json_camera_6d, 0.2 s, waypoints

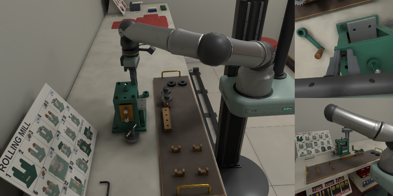R -57 -75 1076, 7 83 56, -12 56 -82, 13. Base. Camera 718, -7 -83 -56
{"arm": {"position": [-0.057, -0.075, 1.076], "rotation": [0.990, 0.012, -0.139, -0.122, 0.559, -0.820], "gripper": 0.013}, "base": [0.000, 0.000, 0.000]}

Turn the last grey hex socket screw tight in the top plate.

{"arm": {"position": [-0.057, -0.076, 1.075], "rotation": [0.992, 0.001, -0.123, -0.102, 0.559, -0.823], "gripper": 0.019}, "base": [-0.001, 0.000, 0.000]}
